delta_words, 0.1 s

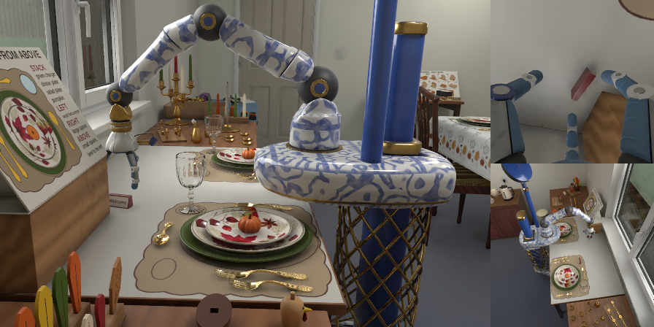R -353 384 1252, 0 100 0, -27 0 -96, 100, tips 0 -58 147, 50 29 147, -50 29 147. Base. Camera 457, 0 25 97, 100 -2 0

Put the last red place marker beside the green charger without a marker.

R down 33 cw 1 open 2t500499500i501501500m499501500 B500500500
